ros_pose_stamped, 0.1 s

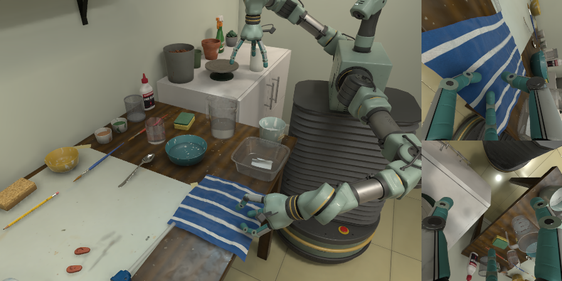R 450 46 243, 0 0 -100, 0 100 0, 142, tips 0 -82 147, 71 41 147, -71 41 147. L 327 704 26, 79 -17 -60, 58 -12 80, 41, tips 0 28 147, 23 -17 147, -23 -17 147. Camera 246 1282 679, 25 -79 -57, -96 -29 -1
right_pose: {position: {x: 0.4504, y: 0.0461, z: 0.2429}, orientation: {x: 0.000, y: -1.000, z: 0.001, w: 0.001}}
right_gripper: {position: 0.1421}
right_thumb: {thumb_x: 0.0000, thumb_y: -0.0818, thumb_z: 0.1467}
right_index: {index_x: 0.0707, index_y: 0.0408, index_z: 0.1467}
right_middle: {middle_x: -0.0707, middle_y: 0.0408, middle_z: 0.1467}
left_pose: {position: {x: 0.3266, y: 0.7042, z: 0.0258}, orientation: {x: 0.694, y: 0.563, z: 0.283, w: 0.349}}
left_gripper: {position: 0.0410}
left_thumb: {thumb_x: 0.0000, thumb_y: 0.0281, thumb_z: 0.1466}
left_index: {index_x: 0.0234, index_y: -0.0166, index_z: 0.1467}
left_middle: {middle_x: -0.0235, middle_y: -0.0166, middle_z: 0.1467}

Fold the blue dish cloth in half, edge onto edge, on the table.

right_pose: {position: {x: 0.4504, y: 0.0463, z: 0.2430}, orientation: {x: 0.000, y: -1.000, z: 0.001, w: 0.001}}
left_pose: {position: {x: 0.3027, y: 0.7074, z: 0.0361}, orientation: {x: 0.667, y: 0.542, z: 0.322, w: 0.397}}
left_gripper: {position: 0.0603}
left_thumb: {thumb_x: 0.0000, thumb_y: 0.0329, thumb_z: 0.1466}
left_index: {index_x: 0.0334, index_y: -0.0241, index_z: 0.1472}
left_middle: {middle_x: -0.0333, middle_y: -0.0242, middle_z: 0.1472}
